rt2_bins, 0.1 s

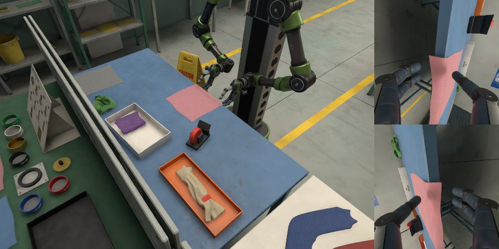R 317 -93 0, 86 0 -50, -50 0 -86, 61, tips 0 -40 146, 12 38 147, -12 38 147. L 317 116 0, 87 0 -50, 50 0 87, 60, tips 0 39 146, 12 -38 147, -12 -38 146. Base. Camera 1140 888 944, -40 -57 -72, -80 60 -3

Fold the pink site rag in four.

0 132 128 126 128 128 128 132 128 128 128 128 128 128 128 128 128 132 128 126 128 128 128 133 128 128 128 128 128 128 128 128 128 128 128 128
